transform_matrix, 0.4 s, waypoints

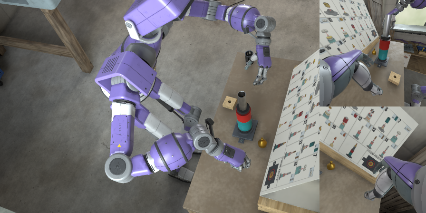R 472 -292 185, 0 0 -100, 100 0 0, 43, tips 15 7 124, 15 86 125, 7 44 75, -10 40 66. L 415 150 123, -41 -37 -83, -65 76 -2, 79, tips 15 0 125, 24 -94 125, 6 -94 125, -10 -40 65. Base. Camera 709 -817 1527, -38 42 -82, 91 35 -23
right matrix: -0.001 1.000 0.004 0.472 1.000 0.001 0.001 -0.292 0.001 0.004 -1.000 0.185; gripper: 0.043; thumb: 0.015 0.007 0.124; index: 0.015 0.086 0.125; middle: 0.007 0.044 0.075; ring: -0.010 0.040 0.066
left matrix: -0.640 -0.650 -0.409 0.415 -0.535 0.759 -0.371 0.150 0.552 -0.019 -0.834 0.123; gripper: 0.079; thumb: 0.015 0.000 0.125; index: 0.024 -0.094 0.125; middle: 0.006 -0.094 0.125; ring: -0.010 -0.040 0.065
base: 0.000 0.000 0.000

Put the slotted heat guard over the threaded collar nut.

right matrix: -0.001 1.000 0.003 0.471 1.000 0.001 0.000 -0.292 0.000 0.003 -1.000 0.185; thumb: 0.014 0.007 0.124; index: 0.016 0.086 0.126; middle: 0.007 0.044 0.074; ring: -0.010 0.041 0.065
left matrix: -0.846 -0.527 -0.078 0.374 -0.522 0.850 -0.070 0.269 0.103 -0.018 -0.994 0.097; ring: -0.010 -0.040 0.066
